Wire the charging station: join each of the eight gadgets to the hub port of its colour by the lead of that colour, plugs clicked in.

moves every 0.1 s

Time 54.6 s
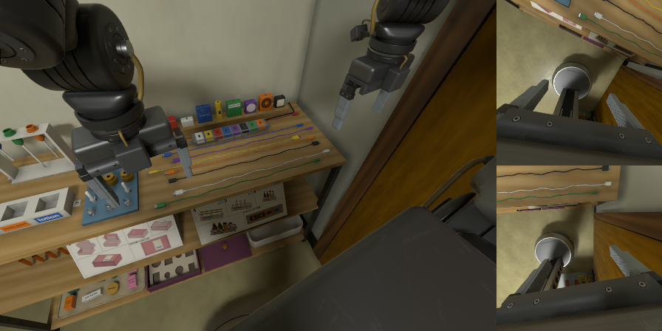C549 R564570351500600500587500549110e610481311 L465572307500600500587500549110e420480265 E471548

hold
R499497496e503502499
R498492490e508505498
R496484480499499500500e510501490
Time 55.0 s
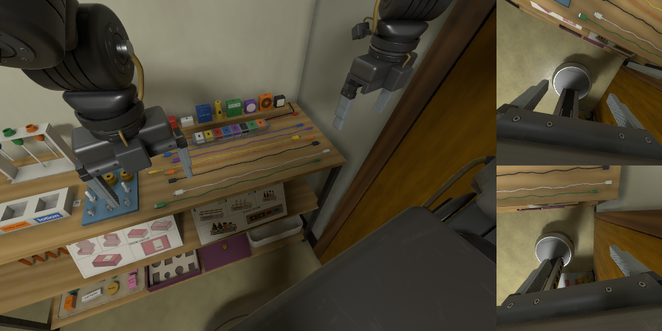C549 R563568349500600500587500549110e611482310 L465572307500600500587500549110e420480265 E471548

R495475468499498500500
R493467457498497500500
R490461449497496500500e509492469
R489458446495495500500e509493468
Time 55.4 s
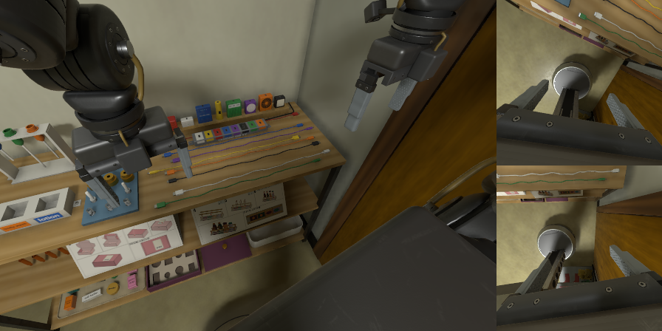C549 R561557335500600498585501552110e615478300 L465572307500600500587500549110e420480265 E471548

R490458445495495501500e507492464
R491458446495495501500e505492463
R490457445495495501500e505496470
R490458446495495501500e502496471
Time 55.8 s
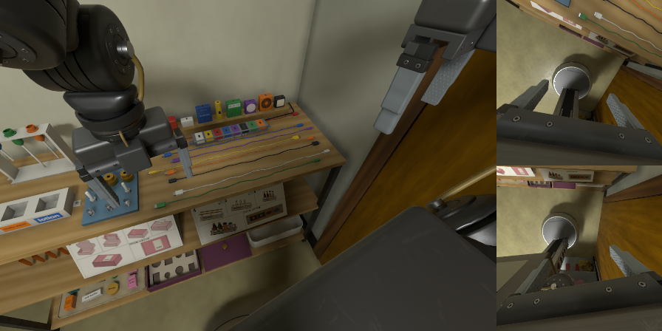C549 R557540313499600493581505558110e617476286 L465573307500600500587500549110e420480265 E471548

R490460447495495501500e499494468
R491462451495495501500e498494475
R492466457496496501500e496495483
R493472465497497501500e495495484
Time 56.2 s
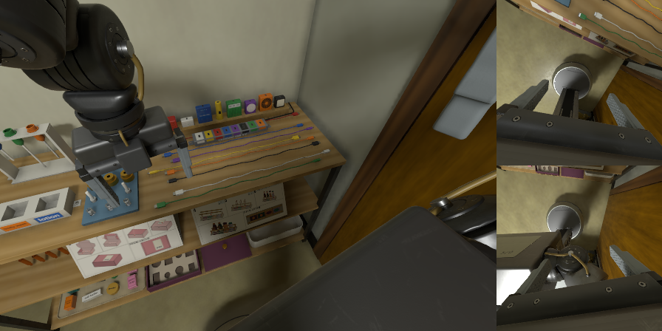C549 R553523292499599488577509563110e617474275 L465572307500600500587500549110e420480265 E471548

R494478472497498500500e493494481
R495484479e493494482
R497488485e494496486
R498494492e496498491
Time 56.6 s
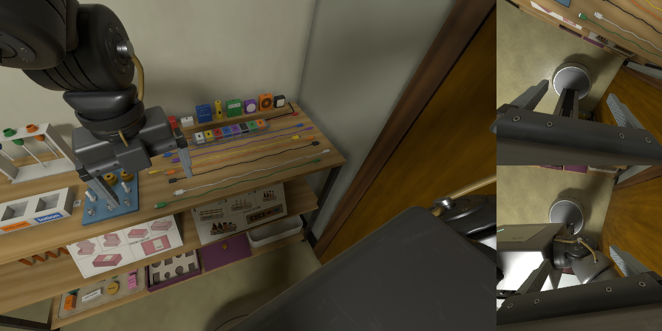C549 R552517284499599486577510564110e615472268 L465572307500600500587500549110e420480265 E471548

R499497497e498499497
hold
hold
hold
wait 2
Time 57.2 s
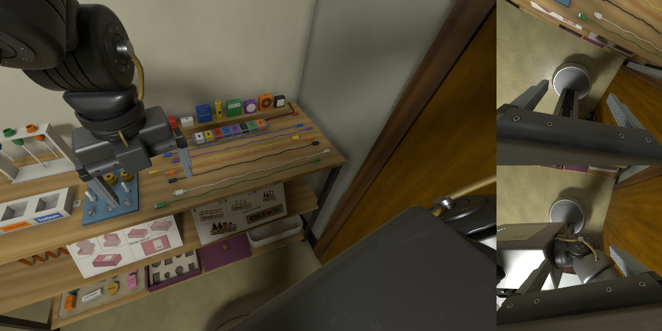C549 R552517284499599485576510564110e614472267 L465572307500600500587500549110e420480265 E471548

B501500495
B503500486
B506500476
R501500500 B508500467
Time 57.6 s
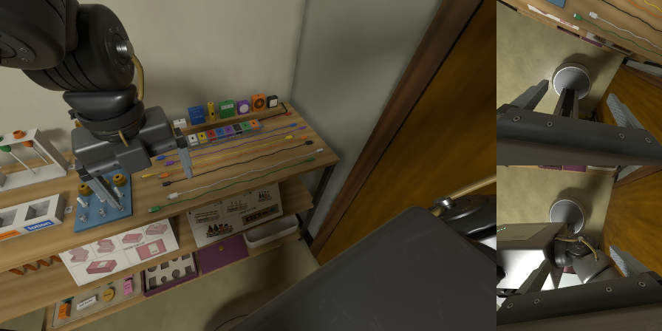C549 R552517284499599485576510564110e614472268 L465572307500600500587500549110e420480264 E471548

L501500501 B510500458
B512499450
B514499443
B515499437
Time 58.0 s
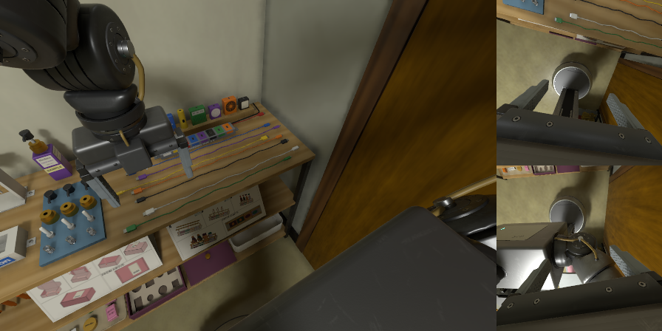C549 R552517283499599485576510564110e613472268 L465572307500600500587500549110e420480263 E471548

B517499431
B518499426
R501500500 B519499421
B519498418
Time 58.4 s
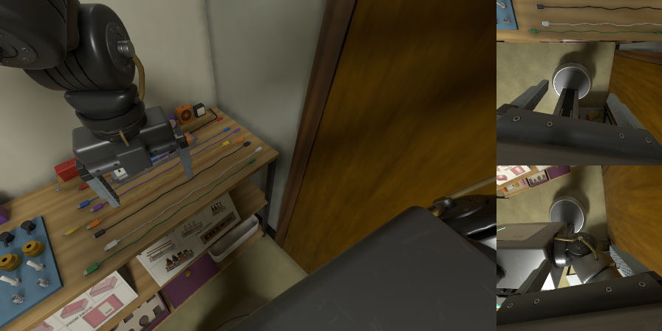C549 R552517283499599485576510564110e613472269 L465572307500600500587500549110e420480261 E471548

L501500500 B520498416
B520498416
B520498416
B520498417
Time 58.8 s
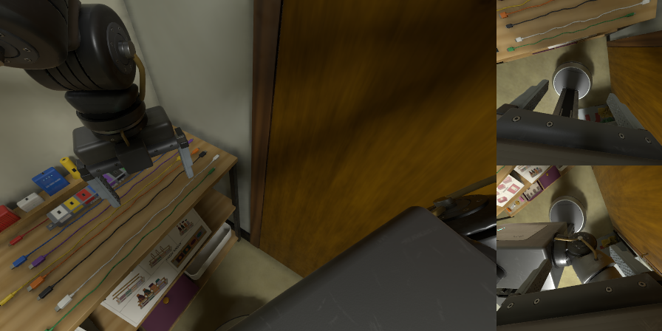C549 R552517283499599485576510564110e613472268 L465572307500600500587500549110e420480261 E471548

B520498419
B519498424
B518498427
B516499434
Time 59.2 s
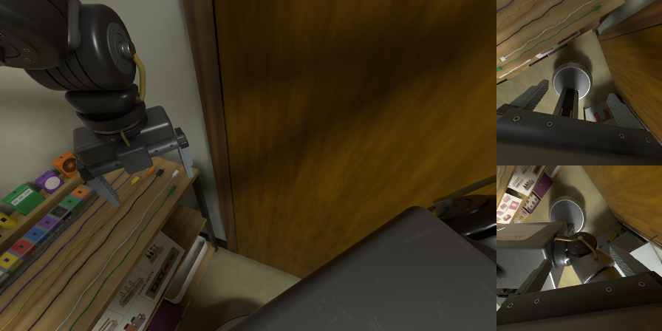C549 R552517283499599485576510564110e613472268 L465573307500600500587500549110e420480262 E471548

B514499440
B513499445
B511499453
B509499462
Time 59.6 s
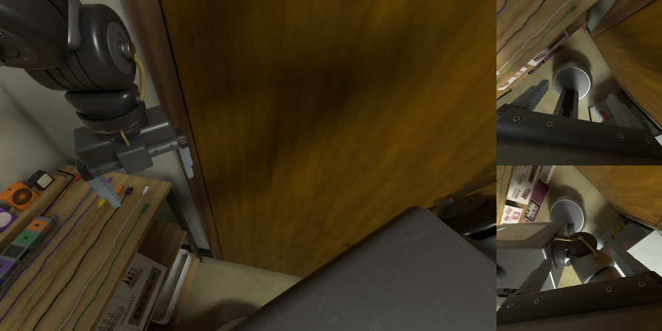C549 R552517283499599485576510564110e613472267 L465572307500600500587500549110e420480263 E471548

R499500500 L499500499 B507499469
B505499479
B502499489
L499499499
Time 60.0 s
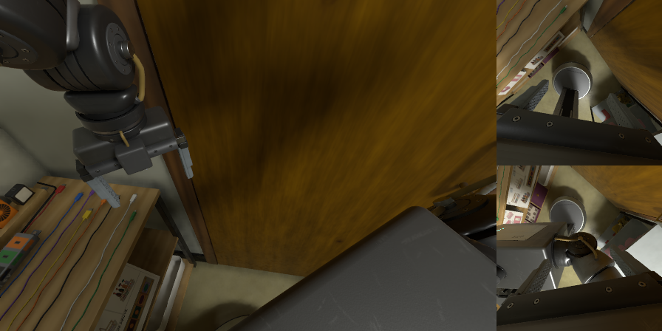C549 R552517283499599485576510564110e614472266 L465573307500600500587500549110e420480265 E471548

hold
hold
hold
hold
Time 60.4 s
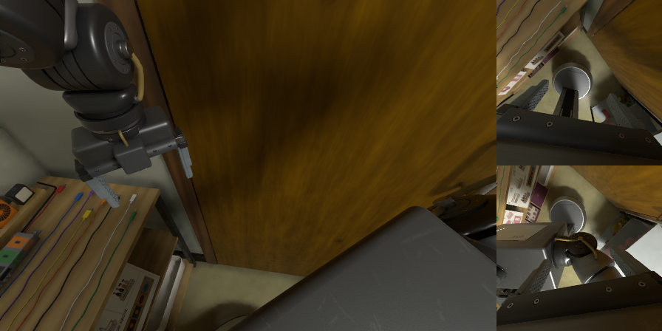C549 R552517283499599485576510564110e614472267 L465572307500600500587500549110e420480265 E471548

B500500500 E502500
E516498
E543496
E577492
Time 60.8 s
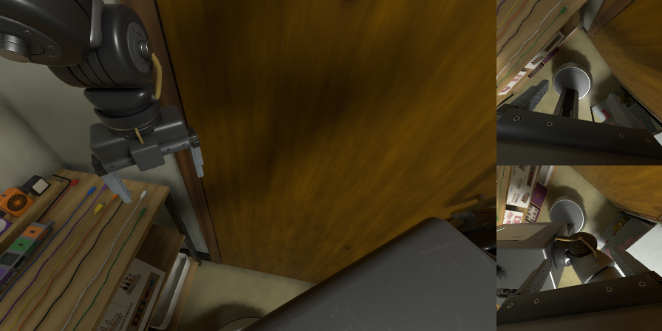C548 R555517281498599485580510559110e616472260 L469572309500600500590500544110e422480270 E474548

E609489
E633486
E646485
E645485
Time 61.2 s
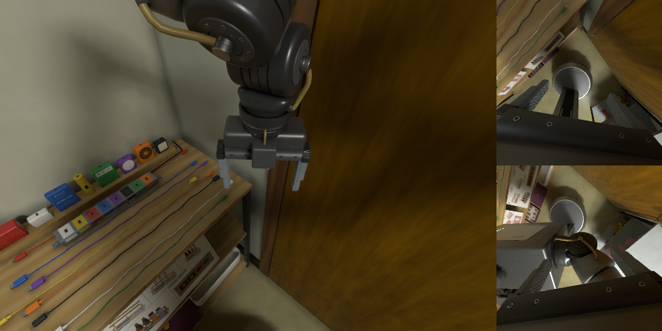C545 R573518244490599489599510506110e613473194 L517573315500600500599500488110e456481308 E507545

E632487
E607489
E572493
hold
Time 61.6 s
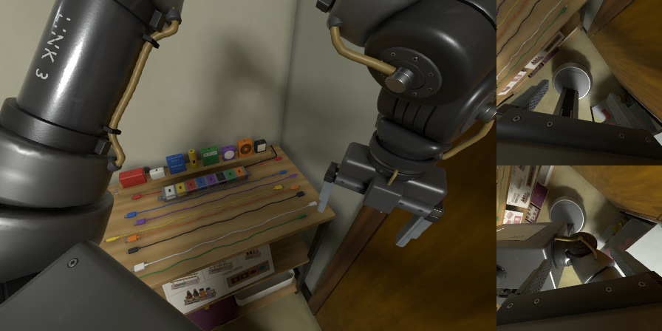C542 R572519214487599494592510463110e587474151 L551574301500600500585500447110e493482321 E532542

hold
hold
hold
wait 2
L499500501500499500460
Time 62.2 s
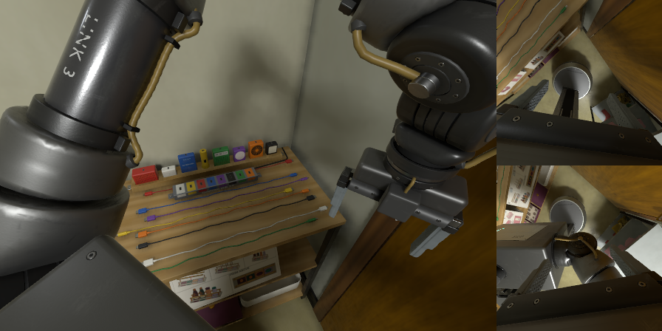C542 R571519211486599494591510460110e584474148 L553574299500600500583500444110e496482321 E534542

L498502506500495499460
L495505514501490497460
L491510527501481494460
L488514539501472491460
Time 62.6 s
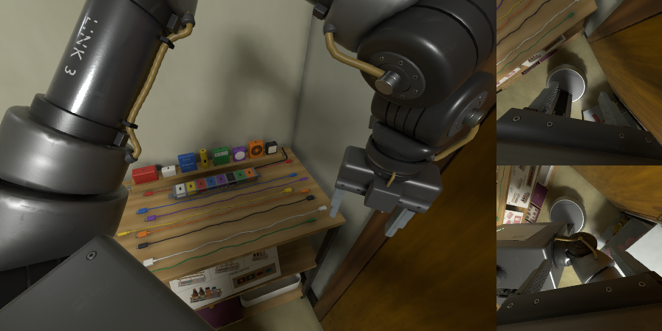C542 R571519211486599495591510460110e584474148 L551577307505600502592496461069e492483326 E534542

L484518549500464489460
L482520556499459487463
L481520558497457486500e456523539
L481520559496457485500e453525536
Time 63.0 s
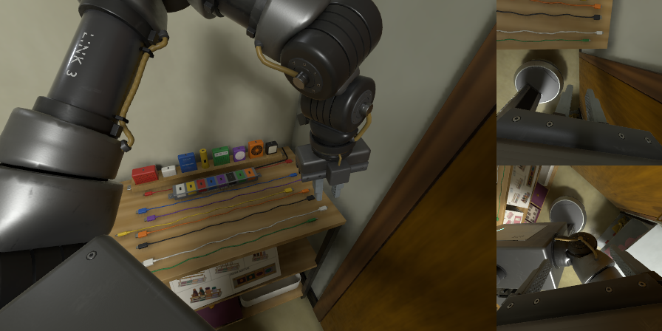C542 R571519211486599494591510460110e584474148 L544585329521598506596478516025e477491341 E534542

L482520558494458485500e451529534
L482520558492458484500e449534532
L482520558490459483500e447537528
L481520558489460483500e446539523
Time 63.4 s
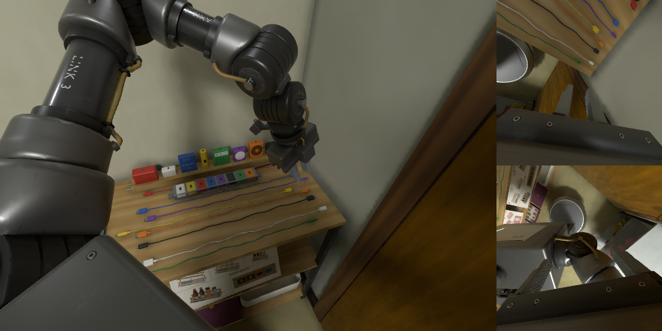C542 R571519211486599494591510460110e584474148 L537593352537592512565465568025e457504354 E534542

L481520559487460482500e446542518
L481520558486462482500e448543513
Re500500500 L482519556485464482500e452542509
L482518554484466482500e457540505
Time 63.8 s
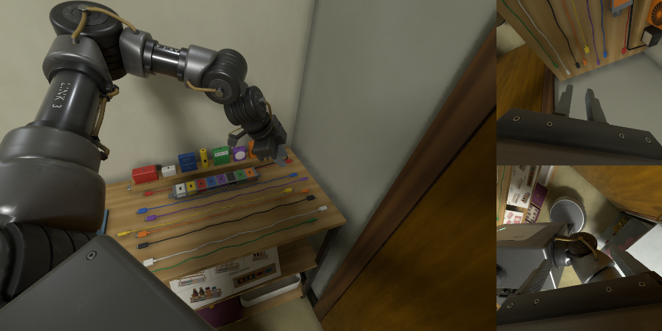C542 R571519211487599494591510460110e584474148 L529601375552584517512473595025e437521360 E534542

L485515549484470483500e466535502
L487513541486475485500e473527499
Re497500500 L489511533488480488500e480523499
L491508526491484490500e486518499
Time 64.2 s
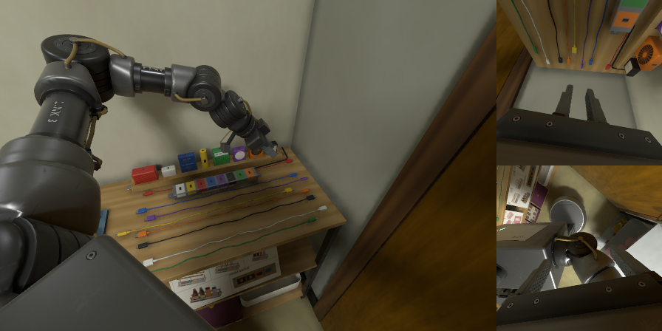C542 R571519211486599494591510460110e583474148 L524606391561577520477493597025e425533360 E534542

L495505518493489493500
L497503512496493495500
L499501505498497498500
hold
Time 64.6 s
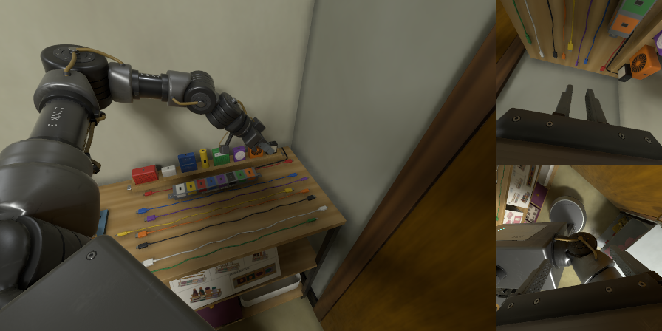C542 R571519211486599494591510460110e584474148 L523608395563574521468500595025e422537360 E534542

hold
L500500500
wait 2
L501505496500500499500
L502512492501500498500
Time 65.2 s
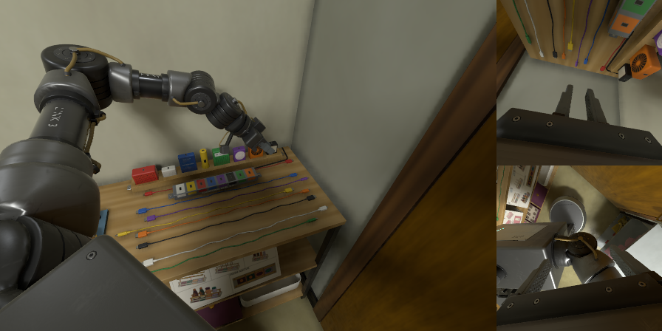C542 R571519211486599494591510460110e584474148 L523608395564574521468500595025e422537360 E534542

L504523486502500494500
L506532482503500490500
L509542481505500486500
L511546484506500484500
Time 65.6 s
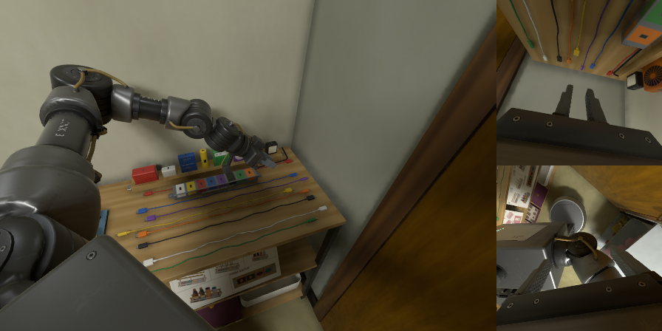C542 R571519211486599494591510460110e584474148 L526620389572565524468500595025e419548360 E534542

L512546489505500485500
L512540495504500487500e509539500
L511532500503500492500
L509526501
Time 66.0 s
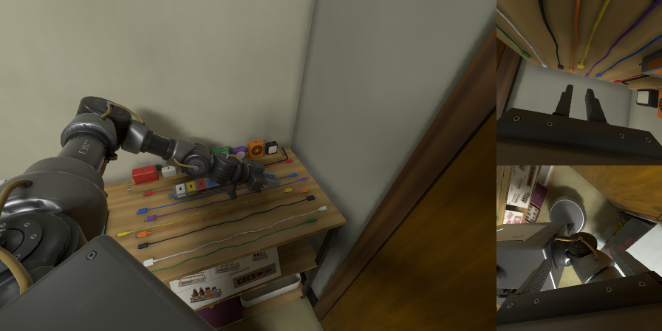C542 R571519211487599494591510460110e585474148 L530636386581551528468500595025e422564360 E534542

L507518501
L504512500
L501506501
hold
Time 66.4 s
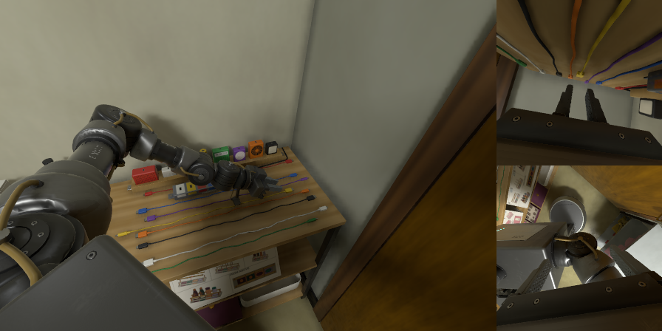C542 R571519211486599494591510460110e585474148 L532642386582550528468500595025e425568360 E534542

hold
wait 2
L505502502
L511505505
L517510506
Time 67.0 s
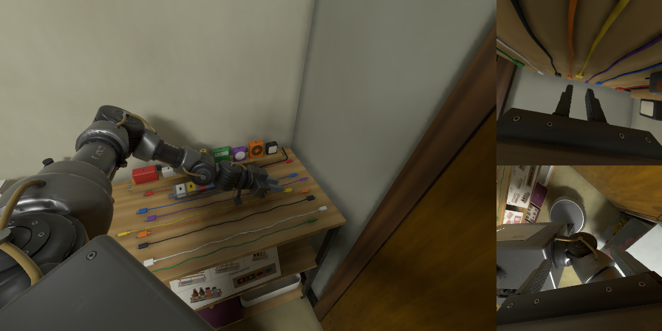C542 R571519211487599494591510460110e585474148 L534643387582550528468500595025e428569361 E534542

L518514507
L517515506
L512512505500500499500
L508508503
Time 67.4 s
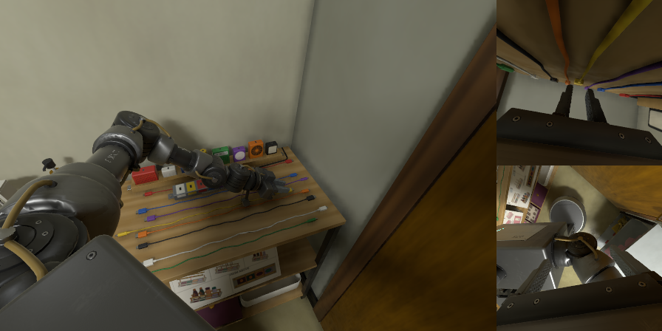C542 R571519211486599494591510460110e584474148 L540648390582550528468500595025e435573362 E534542

L504506501
L502502501
hold
hold
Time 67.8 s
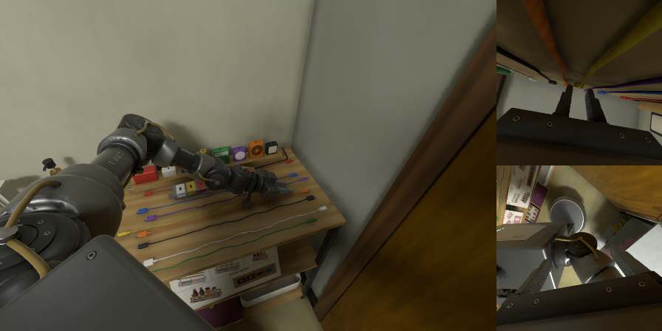C542 R571519211487599494591510460110e584474148 L541650390582549528468500595025e436575362 E534542

L500500500
hold
L500501500
L500503500500500501500
L499504500
L499504500
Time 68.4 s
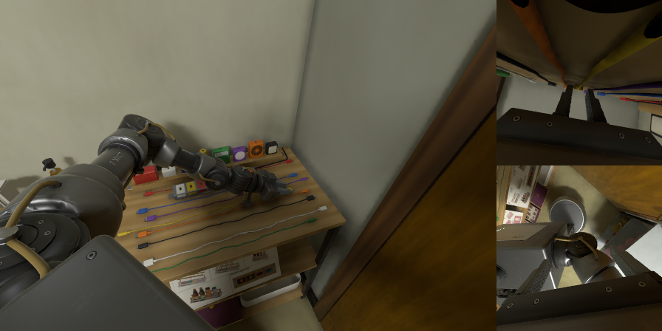C542 R571519211486599494591510460110e584474148 L541650390582550528468500595025e437575362 E534542

L500504500
L500503500
L500500500
hold
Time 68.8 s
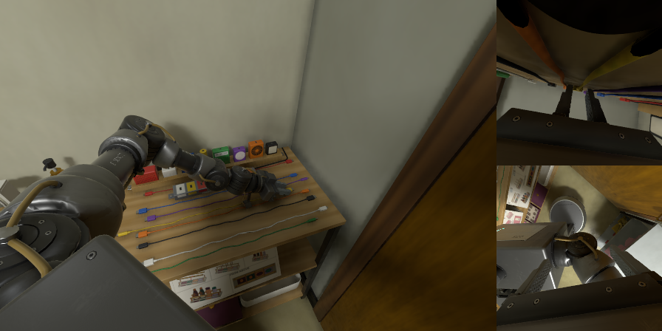C542 R571519211487599494591510460110e585474148 L541651391582550528468500595025e437576362 E534542

hold
hold
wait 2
L500500500500500500475
hold
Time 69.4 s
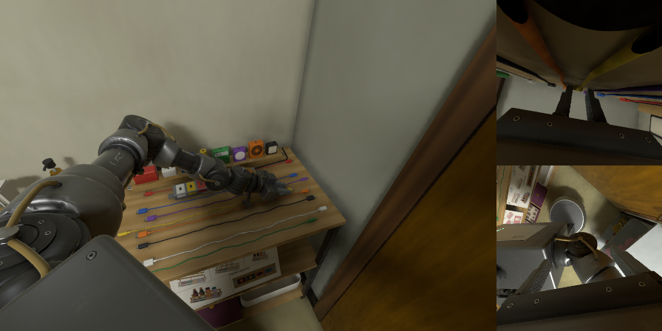C542 R571519211486599494591510460110e584474148 L541651390582550528468500595024e437575362 E534542

hold
hold
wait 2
L500493499
L499483499
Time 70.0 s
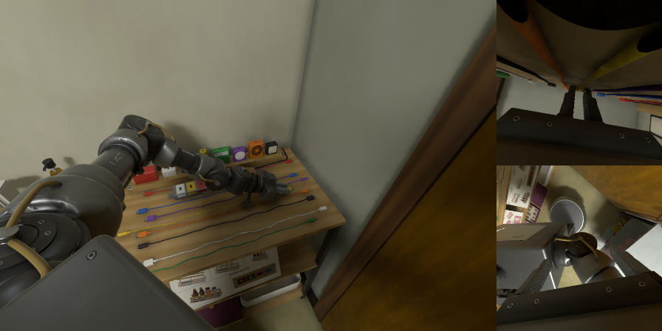C542 R571519211486599494591510460110e584474148 L541650390582550528468500595016e436575361 E534542

L497468499499499500500
L494456499496498501500
L491447498486492500500
L487443498476485498500e477459500
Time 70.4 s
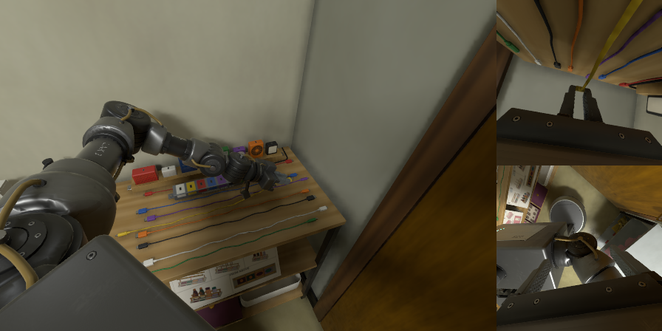C542 R571519211486599494591510460110e585474148 L539635390580552528464507593016e430565362 E534542

L481448498467479497500
L475455499463475496500
L468464499462473495500
L463471499462471495500
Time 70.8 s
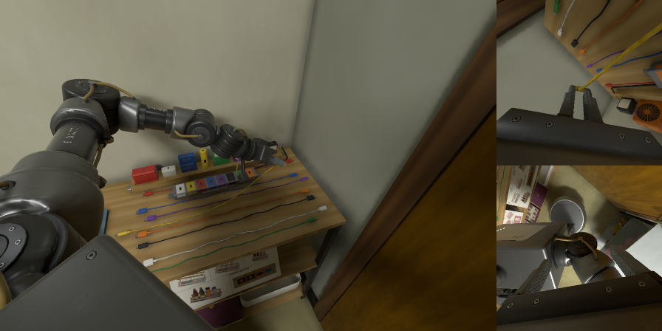C542 R571519211486599494591510460110e584474148 L530616389575561526440548564016e419552360 E534542

L457479500463470495500
L454486500464470495500
L451494500465469496500
L450499500465468496500
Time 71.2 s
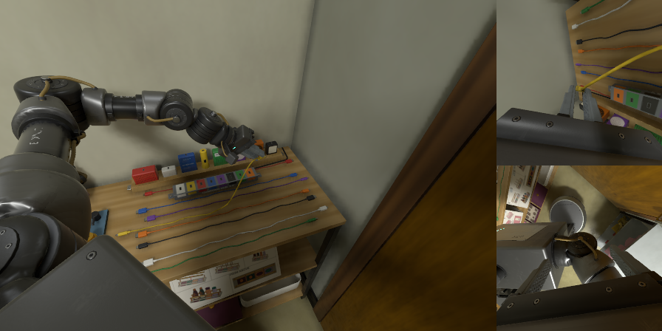C542 R571519211486599494591510460110e584474148 L512610389569568524429570506016e406548353 E534542

L450503500466467496500e471496481
L450504501466466496500
L451504500468466497500
L450505500469466498500
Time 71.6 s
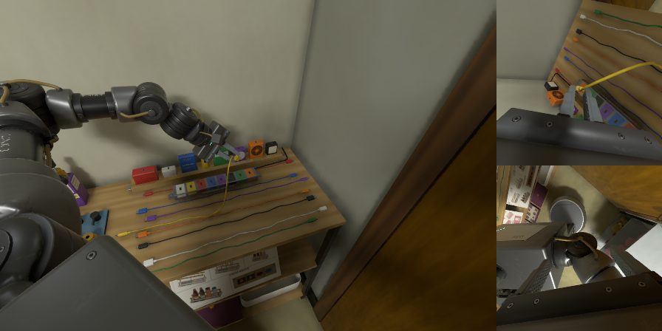C542 R571519211486599494591510460110e585474148 L492611389563575521445562443016e394548345 E534542

L450505501470465498500
L450506501470464498500
L451508500471463498500
L452512500473463498500
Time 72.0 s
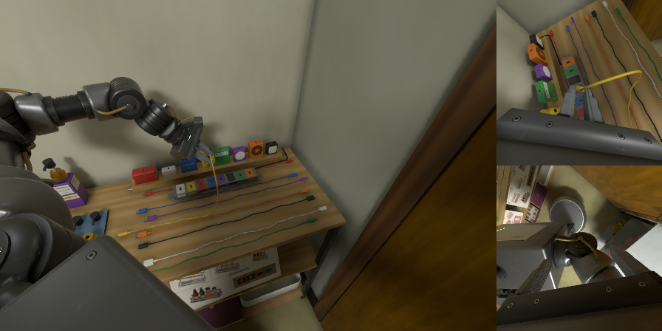C542 R571519211486599494591510460110e585474148 L472613389555581518486531406016e386549338 E534542

L452520500475464499500
L454527500478467500500
L464534500485478501500
L475537500492488501500
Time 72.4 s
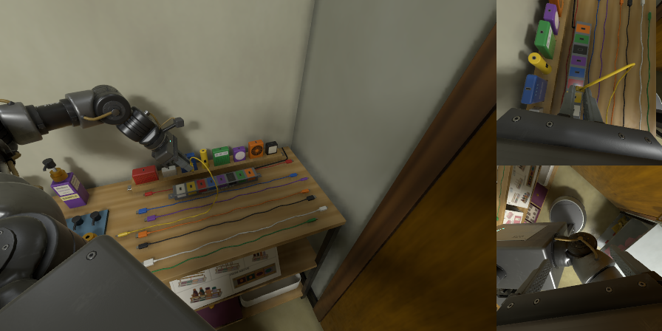C542 R571519211486599494591510460110e585474148 L454624389548586516528502404016e381552332 E534542

L487535500497495500500
L494530500
L499521500
L500513500
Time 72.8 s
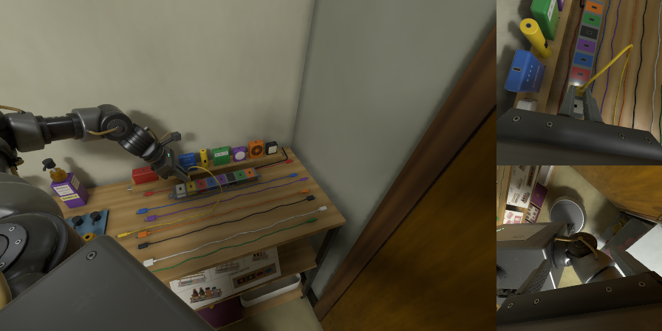C542 R571519211486599494591510460110e585474148 L451636389548586516532499405016e381553333 E534542

L500507499
hold
L501500500
hold
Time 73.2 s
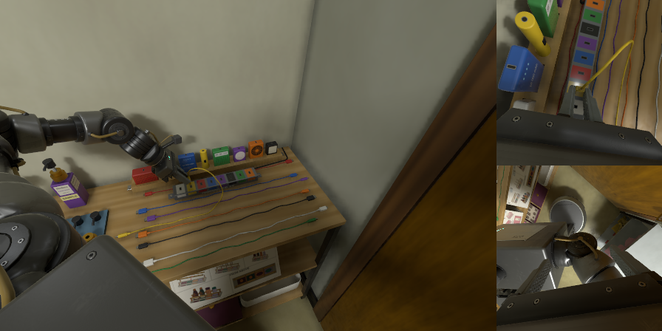C542 R571519211487599494591510460110e585474148 L451638389548586516532499405016e381553333 E534542

hold
hold
hold
hold
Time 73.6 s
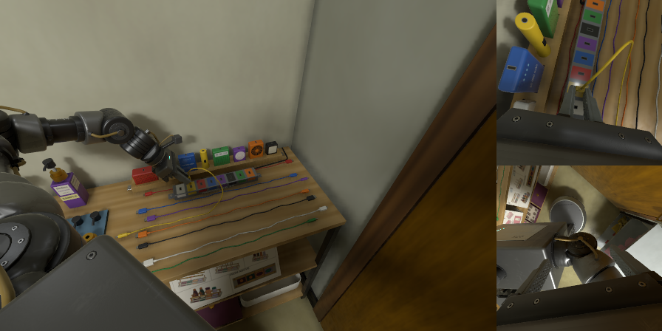C542 R571519211486599494591510460110e585474148 L451638389548586516532499405016e381553333 E534542

hold
hold
hold
L500501500
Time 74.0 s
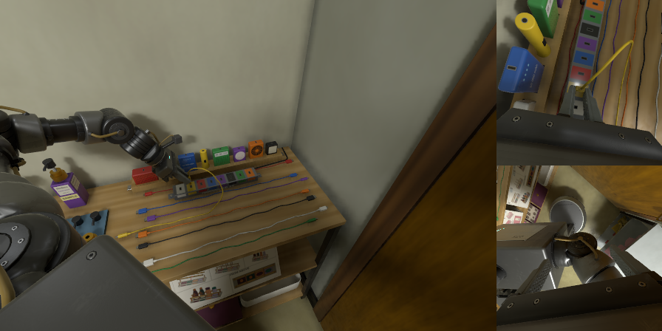C542 R571519211486599494591510460110e585474148 L451638389548586516532499405016e381553333 E534542

L500502500
L500504500501500501500
L500505500
L500506499
